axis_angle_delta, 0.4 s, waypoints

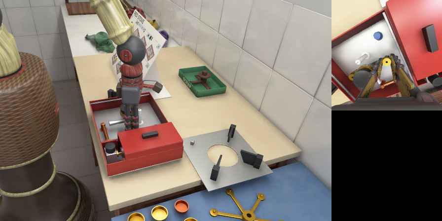R 498 -219 51, 0 0 -100, -19 -98 0, 24. Base. Camera 473 -925 632, 15 80 -58, 99 -15 5

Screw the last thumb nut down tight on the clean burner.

position: 0.0 0.1 0.0; rotation: 0.51 0.56 -0.66 0.1; gripper: 4.0
base: 0.0 0.0 0.0
